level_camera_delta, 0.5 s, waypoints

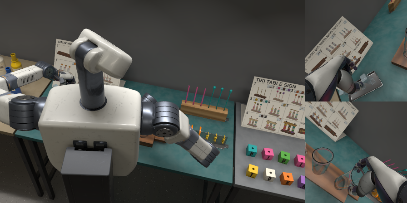R 38 1101 997, 0 100 0, 12 0 99, 51, tips 15 10 125, 24 76 125, 6 77 125, -10 43 56, -22 41 51. L -379 1124 1178, 0 100 0, -61 0 -79, 27, tips 15 -18 124, 15 -76 126, 6 -43 75, -10 -40 66, -21 -39 59. Base. Camera 1281, 5 71 70, 100 -7 0

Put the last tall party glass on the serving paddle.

R500508499500500500485t501518498i499489498m500492498r500500500l500500500 L500500500500500500499t500500500i500500500m500501499r500500499l501500500 B500500500
